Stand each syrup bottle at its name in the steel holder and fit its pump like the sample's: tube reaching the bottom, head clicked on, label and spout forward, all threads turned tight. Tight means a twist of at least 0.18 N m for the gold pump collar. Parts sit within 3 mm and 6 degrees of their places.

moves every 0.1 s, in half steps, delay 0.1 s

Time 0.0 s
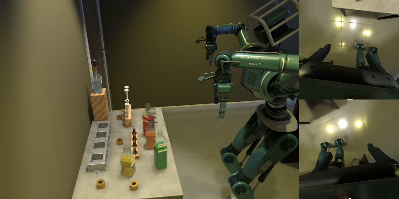C526 R604626644500600500507500600110e665579687 L574621467500600500506500600110e643566438

hold
R500494500 L500494500
R500480500e500482500 L500480500e500482500
R500464500e500464500 L500464500e500464500
R500456500e500456500 L500456500e500456500
R500458500e500458500 L500458500e500458500
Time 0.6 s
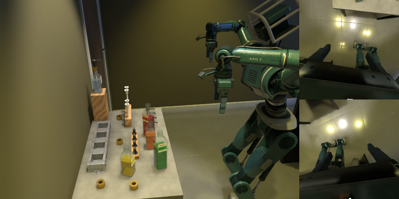C526 R604619644500600500507500600110e665572686 L574614467500600500506500600110e643560438

R500466500e500462502 L500466500e500460498
R500482500 L500482500
hold
hold
hold
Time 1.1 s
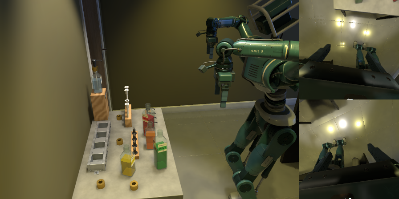C526 R603614644500600500507500600110e665567687 L574610467500600500506500600110e643555438

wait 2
R500500498
R499502494496504501500
R499504486490508500500
R499504476482510502500e505510505
R497504468476516503500e507510503
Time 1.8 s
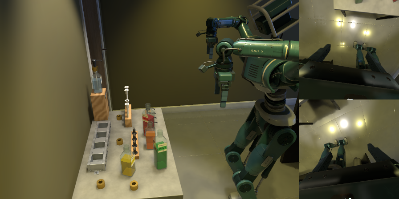C526 R603615643500600497510503599110e665568687 L574610467500600500506500600110e643555438

R495504458472522502500e508516507
R493502448465526499500e504522507
R491496440456530497500e506526509
R490488433450534494500e506530509
R487478427445538491500e506534511
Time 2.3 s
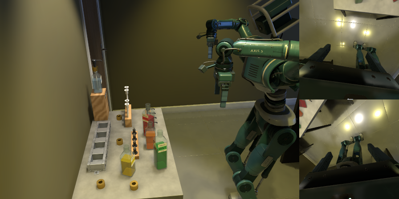C526 R602615630495594468531532589110e667573689 L573610467500600500506500600110e643554437

R484468424440542486500e506538511
R480454425434546479500e502542510
R474442428428548470500e500544510
R467430433423548463500e494548509
R461420443417548454500e491550508
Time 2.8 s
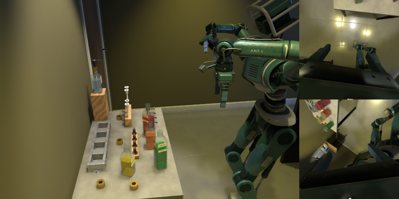C526 R596605610484563424568563538110e668582691 L574610467500600500506500600110e643555437

R456414456415544445500e487546507
R449412470413540435500e481546506
R440418486408538425500e474546503
R432430498409532417500e472548502 Le502500500
R428448507409526411500
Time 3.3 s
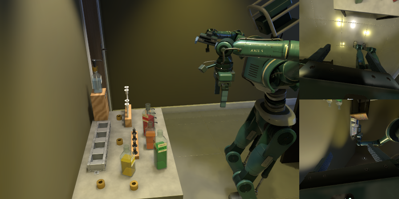C526 R583582600464503407593513464110e664595693 L574610467500600500506500600110e643555437

R420464509403522400500
R418494509408518395500
R422518508414514394500
R429538501417510391500
R439556492421510388500
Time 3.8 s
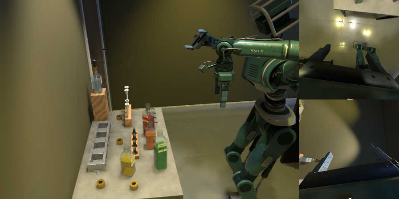C526 R561578602430480431536407491110e650606691 L574609467500600500506500600110e643554438

R454568485427512387500e448506488
R472576482434514391500e452494488
R488574482441516396500e456486487
R503572483448520399500e461480490
R517570484457524403500e463474489
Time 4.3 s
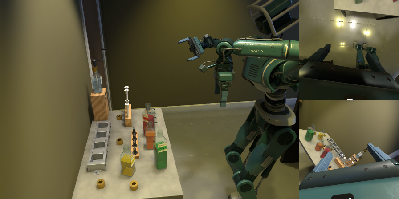C526 R552595599419515444453427549110e639606689 L574609467500600500506500600110e643554438

R532564487464528409500e467472489
R543560491472532414500e469470488
R554556495481534418500e469468488
R561550499488536423500e473464487 Le500502500
R565544507495536427500e477466489
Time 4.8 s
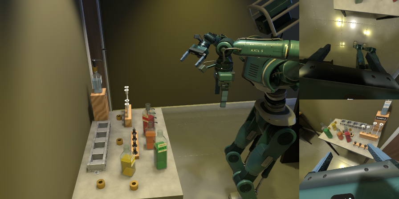C526 R562613596436562454441499581110e630598686 L574609467500600500506500600110e643554438

R568536514500536434500e483464489
R569528518506536441500e485464489
R568520522512536448500e485468489
R565512525515534456500e487468488
R559506526516530462500e489470488
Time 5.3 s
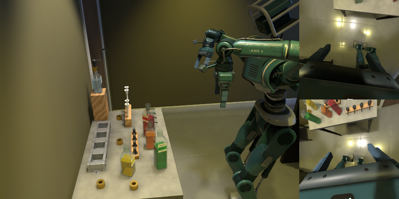C526 R581622600469591472481523596110e626589683 L574610467500600500506500600110e643555438

R552502526517528466500e492470490
R546500525517526472500e494476491
R539496522516522478500e496478493
R535496519515518483500e496480493
R526496517511514485500e499486496
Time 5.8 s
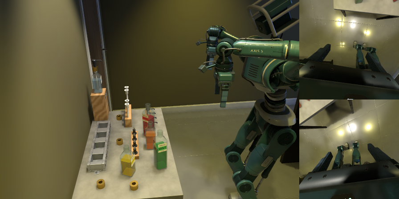C526 R595622607492599492513509599110e624581680 L574610467500600500506500600110e643555438

R519496512508510490500
R512496508505506493500
R505498503503502497500
hold
R500500500500500500500
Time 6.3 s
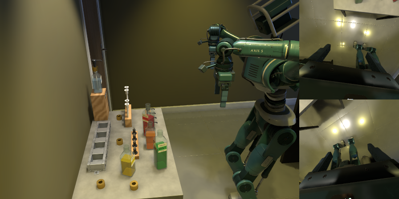C526 R600621610500600500522500598110e624579679 L574609467500600500506500600110e643554438

hold
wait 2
L502500498
L503500495500498500500
L504500491500496502500
L507498486502494502500
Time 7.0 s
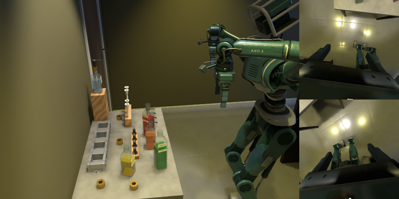C526 R600621610500600500522500598110e624579680 L574609466500600500505500600110e644555437

L511500483502494502500e517504494
L510500481502492502500e520502496
L512502479502492502500e521508493
L515504476502490502500e524514489
L517504476504490501500e526518488
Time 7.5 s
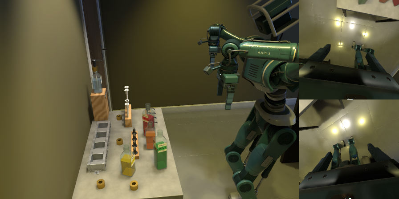C526 R600621610500600500522500598110e624579680 L576610462498600502498498600110e648557435

L519506475506490501500e526520488
L520508477506488501500
L520512479506488501500
L518514480508490500500
L517516484508490500500e523534485
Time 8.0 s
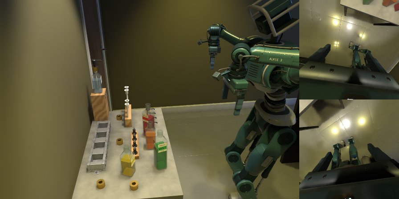C526 R600621610500600500522500598110e624579680 L582612456496600508488492599110e656563431

L518520488510490500500e521538485
L517522492510492500500e519540486
L514524497510494500500e516542486
L511526502512496499500e510544488
L509526506512498499500e506546489
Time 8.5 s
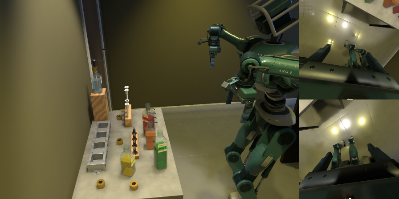C526 R600621610500600500522500598110e624579680 L586617453495598517480482596110e662574427

L507526513510500498500e499548488
L502524518510500498500e494546489
L499524523510502498500e492540491
L497522525508504498500e484538493
L494520530508506498500e480536494
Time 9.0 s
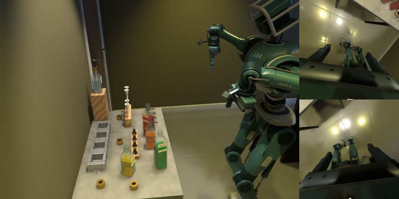C526 R600621610500600500522500598110e624579680 L587624457496596527480472594110e661586424

L493516532506508499500e474532495
L491514533504510499500e470532494
R500500500 L491510533502510500500e469524496
L491506535500510500500e467514497
L491504535498512500500e467510499
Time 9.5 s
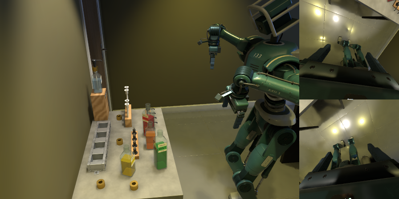C526 R600621610500600500522500598110e624579680 L585629466500595532487468594110e654595423

L490502531496512501500e465506501
L491500526494510499500
L493496524492510500500
L494494522492510502500e470494504
L494494518490508502500e473494506
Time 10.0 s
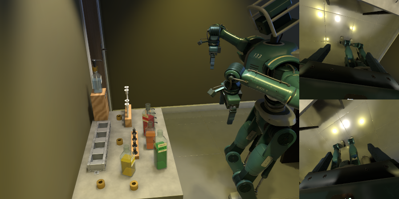C526 R600621610500600500522500598110e624579680 L583629474503596527497473596110e645596424

Re502498500 L495494515490508500500e477482505
Re502500500 L496494511490506500500e480476504
L496490509486506503500e479472508
L497488507484506503500e481474506
L497486503486504503500e485472507
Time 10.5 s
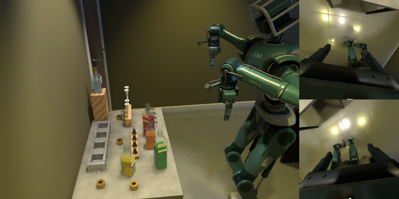C526 R600621610500600500522500598110e624578680 L582627478503598518503482598110e639593425

L498490500488504501500e489476504
L498490498490502502500e489480506
L500492498490502502500e497482503
L500492498490500502500e497484503
L500494498492500502500e497486503
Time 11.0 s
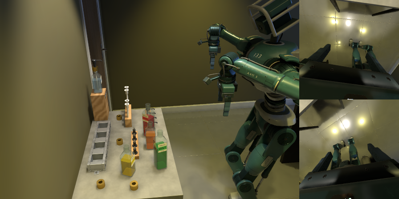C526 R600621610500600500522500598110e624578680 L581624478501600506507494600110e636586426

L499494496494500501500e498488502
L499494496494500501500e498490502
Le498492502
L500498500498500500500
hold
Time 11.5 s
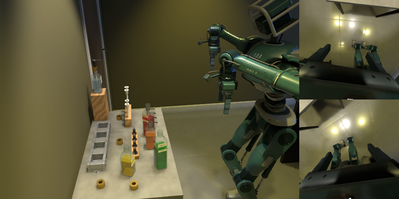C526 R600621610500600500522500598110e624579680 L581623477500600500506500600110e636583427

hold
B502501501
B508502503
B516505507
L498502498 B526508511
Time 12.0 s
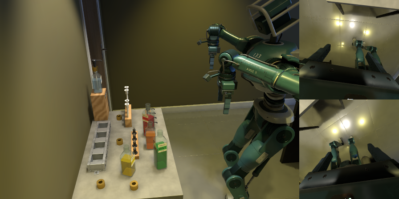C526 R598621609500600500521500598110e622578679 L580622476500600500506500600110e635583427

B535511515
B543514518
B549516521
B554517523
B558519525
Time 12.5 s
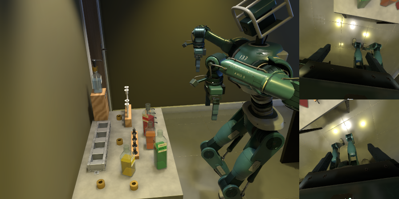C526 R572621598500600500514500599110e594578670 L562623464500600500499500600110e622583419

B561520527
B564521528
B564521528
B563521527
B561520526
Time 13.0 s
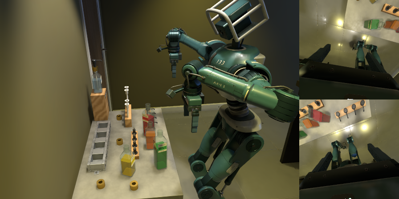C526 R532621577500600500504500600110e549578652 L537623443500600500489500599110e602583405

B557519524
B552517523
B547515520
B540513517
B532510514
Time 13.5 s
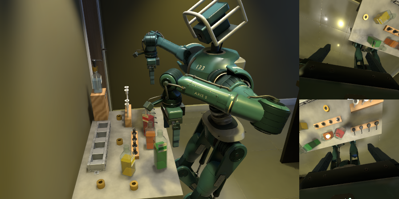C526 R499621555500600500495500600110e504578629 L517623422500600500480500598110e583583389

B523507511
L502498502 B515504506
hold
hold
hold
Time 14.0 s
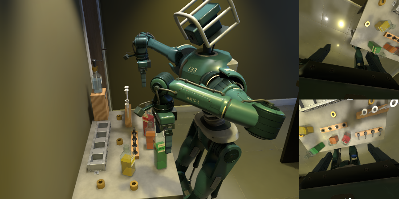C526 R492621550500600500492500600110e495578623 L512623417500600500477500597110e579583385

hold
hold
R497506484500500500486
R493512467500502500500
R486522435500504500500
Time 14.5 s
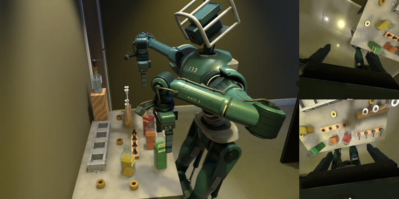C526 R492622546500600500493500600097e493578620 L513623417500600500478500597110e579583385

R479530408500508500500
R475538393502514500500
R476540387500518500500
R475540385500520500500e461500386
R475540385500520500500e472502385
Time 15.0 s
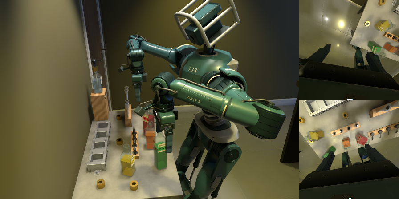C526 R486631521500600501504499600096e481577598 L513623417500600500477500597110e579583385

R473538383498520500500e480512388
R473540383498520500500e490518384
R473540383500520502500e498520386
R475540383500520502500e508524384
R474544387498520500500e516530390
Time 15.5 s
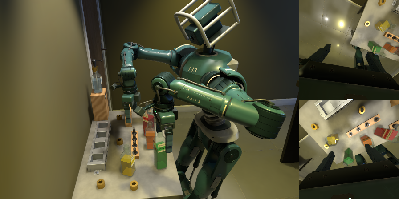C526 R478642489500600502523498597096e476581566 L513623417500600500477500597110e579583385

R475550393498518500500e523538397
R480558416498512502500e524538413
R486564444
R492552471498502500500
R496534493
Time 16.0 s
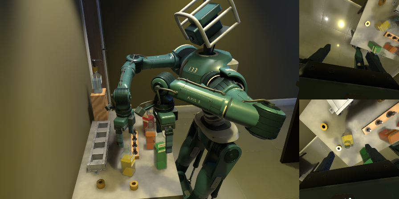C526 R473657467500600502534498594096e481590540 L513623417500600500477500597110e579583385

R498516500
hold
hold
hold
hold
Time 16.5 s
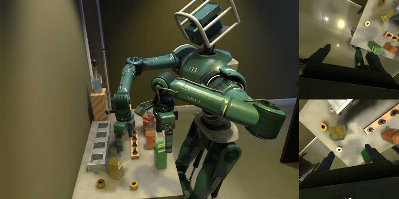C526 R473660467500600502534498594096e482593539 L513623417500600500478500597110e579583385

R500500500
hold
hold
R496488499
R489478496500502500500
R476482491
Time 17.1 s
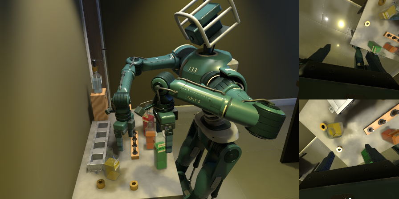C526 R472659467500600502534498594096e482593539 L513623417500600500477500597110e579583385

R465492487500504500500
R454506485500506500500
R450516484500506500500
R458516486
R471512490498502502500
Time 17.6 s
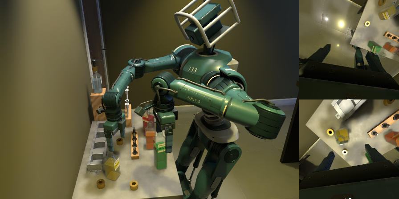C526 R462658463500600502538498592096e485595533 L513623417500600500477500597110e579583385

hold
R496502499
R498500500
hold
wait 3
R503486505500496500484
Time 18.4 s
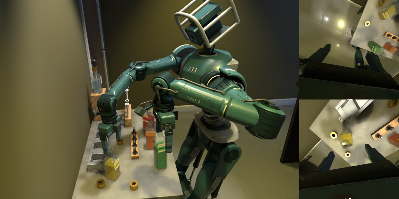C526 R458660462499600501539499592096e486597531 L513623417500600500478500597110e579583385

R509470512500488500500
R522466528500466500500e476468542
R533470542502442500500e472470559
R534480546502428500500e475478554
R531488542500420500500e478488550
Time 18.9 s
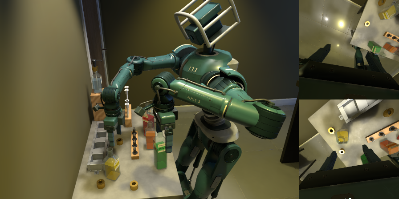C526 R464653469499600502507499600080e481590542 L513623417500600500478500597110e579584385

R531494538500418498500e482492549
R530496537502418498500e486496542
R529498539502418500500e488498539
R529498539502420500500e489498537
R528498537500420500500e491496535
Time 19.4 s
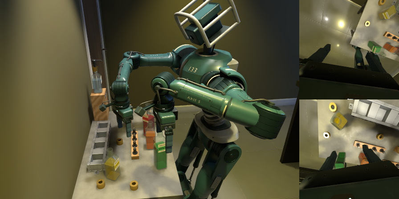C526 R472652480499600501435498576080e477589555 L513623417500600500478500597110e579583385

R528498537500418500500
R528498537502418500500
R528498537502420500500
R528498537500420498500
R529498539500418498500e496498531
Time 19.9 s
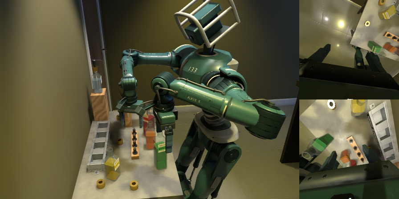C526 R479651489499600502401499516080e475589563 L513623417500600500477500597110e579583385

R529498539500418500500e498496529
R528498537500418500500e498496531
R530498537502420500500
R528498537502420500500
R528500537500418500500
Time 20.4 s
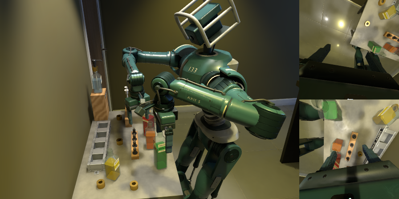C526 R488650499500600501419500442080e474589572 L513623417500600500477500597110e579583385

R529502539500418500500
R531504542500420500500e501502535
R534510544500424500500e503500532
R531528542502440500500
R528542535502458498500
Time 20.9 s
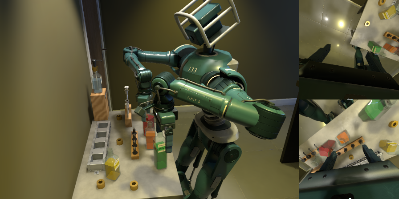C526 R496651510499600501482501402080e475590581 L513623417500600500478500597110e579583385

R516540519500478498500
R504530507500494500500
R500516502
hold
hold
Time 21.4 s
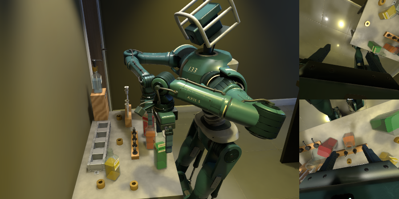C526 R500660515500600501502501400080e475595584 L513623417500600500477500597110e579583385

hold
hold
R500512498
R500526500500498500500
R498538500
R498542500
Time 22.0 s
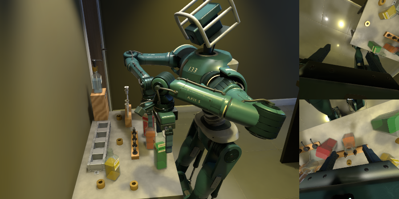C526 R500664515500600502503502400080e475597584 L513623417500600500477500597110e579583385

R500536500
R500524500
R500512500
hold
hold
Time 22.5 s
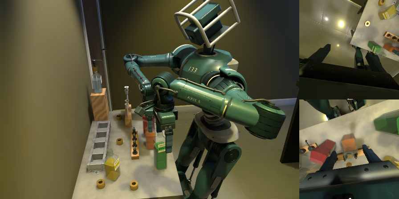C526 R500671515500600502503502400080e475601583 L513623417500600500478500597110e579583385

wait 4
R500512500500500502494
R500528500
R500542500
R500550500
R500542500
